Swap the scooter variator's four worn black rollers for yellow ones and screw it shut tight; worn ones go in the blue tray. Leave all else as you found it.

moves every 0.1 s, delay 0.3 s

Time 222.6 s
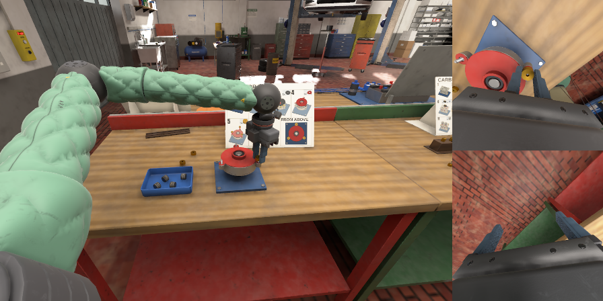C532 R696572285500600500414500551110e682543162 L528600395499600500545501411024e402533387 E531532

L499499499500554500500
L499499499500553500500e506505503
L499499499499554500500
L499499499499554500500e506506503
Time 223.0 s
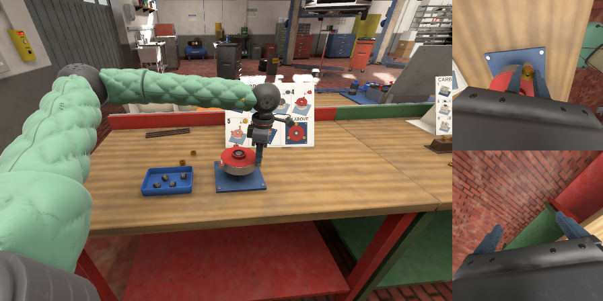C532 R696572285500600500414500551110e682542162 L528600395500600500466500406024e402534387 E531532

L499499499499555500500
L499499499499555500500e506505503
L499499499500555500500
L499499499500554500500e505502502
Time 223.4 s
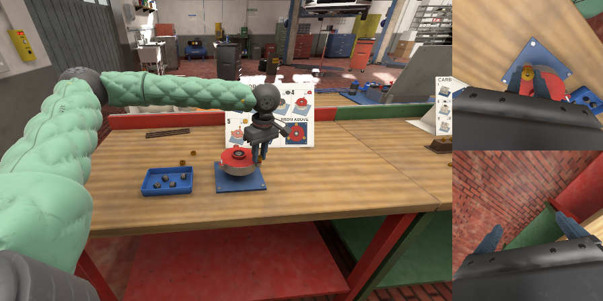C532 R696572285500600500414500551110e682543162 L528600395500600500409500459024e402536387 E531532

L499499499500554500500
L499499499500554500500
L499499499500552500510e507506503
L499499499500536500508
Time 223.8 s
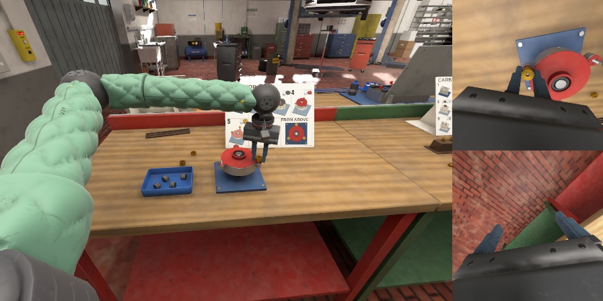C532 R696572285500600500414500551110e682543162 L528600395500600500408500540024e402537387 E531532

hold
L499499500500502500500
hold
hold
